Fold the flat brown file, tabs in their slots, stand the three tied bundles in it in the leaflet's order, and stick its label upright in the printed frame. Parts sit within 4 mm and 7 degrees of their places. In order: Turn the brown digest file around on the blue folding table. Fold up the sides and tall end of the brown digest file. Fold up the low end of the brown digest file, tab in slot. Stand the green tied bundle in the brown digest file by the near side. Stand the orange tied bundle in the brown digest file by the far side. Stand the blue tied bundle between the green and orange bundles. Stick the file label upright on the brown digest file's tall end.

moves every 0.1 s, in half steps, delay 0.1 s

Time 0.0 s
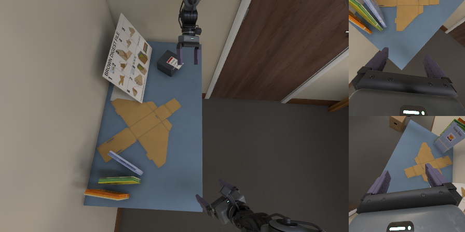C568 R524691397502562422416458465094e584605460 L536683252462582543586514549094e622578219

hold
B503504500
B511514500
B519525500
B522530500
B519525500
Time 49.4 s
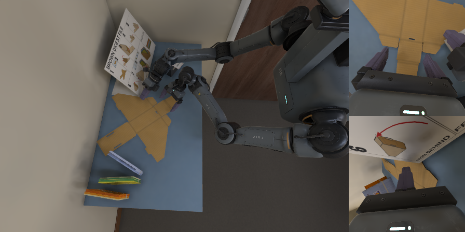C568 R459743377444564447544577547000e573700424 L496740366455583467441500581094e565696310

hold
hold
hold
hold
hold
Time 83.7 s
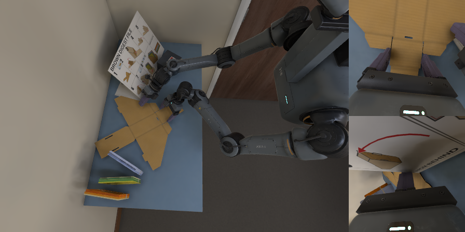C568 R457749370439565455551576541000e574702418 L493751355453585474452500588083e571705300

hold
hold
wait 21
L483512469489496501500
hold
L499514491
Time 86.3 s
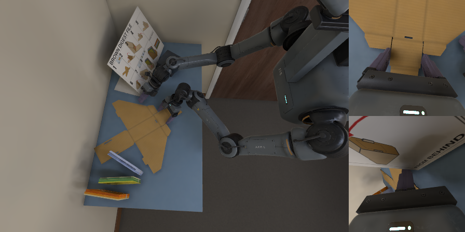C568 R456750376438566458553575540000e574702420 L491751352453583471449501586083e570704299

hold
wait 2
R501502496
R502502494
hold
hold
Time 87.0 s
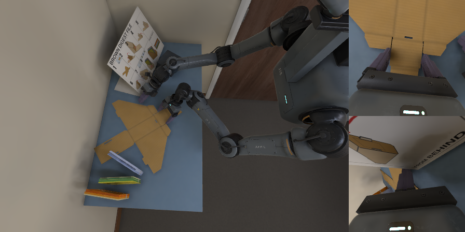C568 R456751375438566458553575540000e574702419 L491751352453583471449501586083e570704298

hold
R501498498
R501494498e501494498 Le506496508
R500486500e501486498 L499516489e509490511
R500480500e500478500 Le511484512
R501474498e500472500 Le513480513
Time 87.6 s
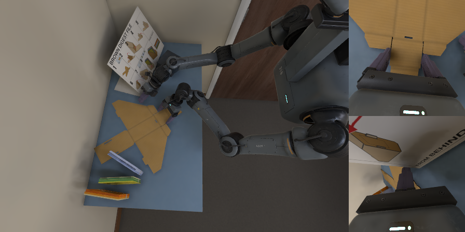C568 R456747375438566458553575540000e574699419 L491751352453583471449501586083e571702300

R501468498e500466500 Le513476513
R501464498e500464500 Le514472515
R500462500e500460500 Le513468517
R500462500e500460500 Le513466517
R499464497e500462500 Le512466516
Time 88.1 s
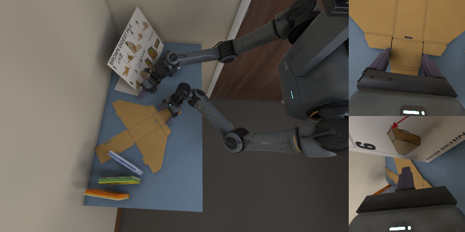C568 R456737375438566458553575540000e575689419 L491751352453583471449501586083e575694304

R499466497e500464500 Le510468516
R498466499e500468500 L499514489e507470517
R500472500e500472500 Le506472514
R501478498e500478500 Le503476511
R501486498e500486500
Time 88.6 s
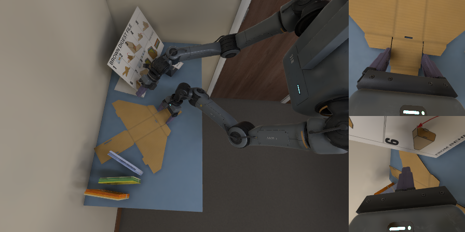C568 R456729375438566458553575540000e574680419 L491751352453583471449501586083e577686307

Re500494500
R501498498
hold
hold
R512494508 L500508494496502499500
R524488516499502502500 L503502499500500500504
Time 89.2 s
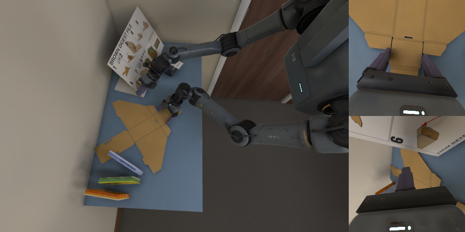C568 R456728375438566458553575540000e576681420 L491751352453583471449501586083e577686307

R534484524 L511500497
R538480525499502502500 L522500497499504502500
R541478530499504502500 L525500495499508504500
R545480531 L528500492499510504500
R547478532497502501500 L531500487499510502500
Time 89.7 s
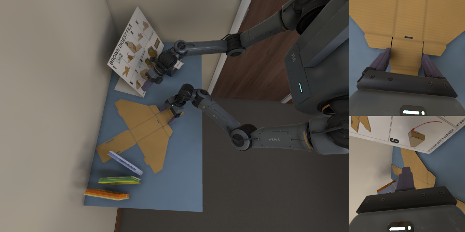C568 R467723382436565460553576538000e587688427 L496751350450582473452500588083e580689300

R547478532497502503500 L533500481499512504500
R548480532497504503500 L535500477497512503500
R551482531e550520516 L536500474497510503500
R549484530499502502500 L532500472499510504500
R548488528499504504500 L533500471499510504500
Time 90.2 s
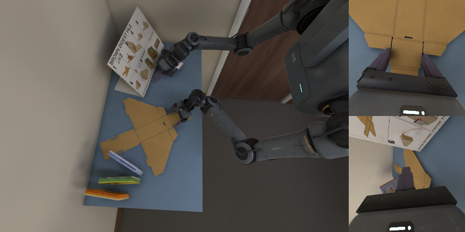C568 R482716392433563461552578535000e601694433 L506751344444580478463500593083e583692285

R547492524497504503500 L533500471499510504500
R548498522497504501500 L533500471499512504500e516502450
R548502520499504502500 L531500468499512504500
R552506521499504504500 L530500466499512504500
R555508520497504503500 L529502467499512504500
